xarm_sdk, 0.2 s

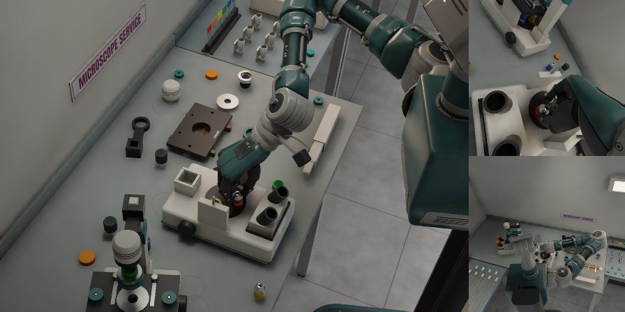R 412 -36 96, 0 1 -100, 89 46 1, 7, tips 14 31 124, 18 61 125, 6 45 69, -10 42 62, -22 40 56. Base. Camera 385 862 1186, 3 -68 -73, -99 -9 5
arm.set_servo_cartesian([411.6, -35.8, 95.8, 179.5, -0.5, 117.1])
arm.set_gripper_position(60)
arm.move_thumb(13.7, 31.2, 124.3)
arm.move_index(18.5, 61.3, 124.5)
arm.move_middle(6.5, 44.6, 69.4)
arm.move_ring(-9.8, 41.6, 62.0)
arm.move_little(-21.9, 40.4, 55.8)
base.move(0.0, 0.0, 0.0)

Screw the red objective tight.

arm.set_servo_cartesian([411.1, -35.4, 96.2, 179.6, -0.6, 117.1])
arm.set_gripper_position(0)
arm.move_thumb(18.9, 41.0, 120.4)
arm.move_index(16.9, 53.3, 121.2)
arm.move_ring(-9.8, 41.6, 61.7)
arm.move_little(-21.6, 40.4, 55.4)
base.move(-0.2, -0.1, 0.0)
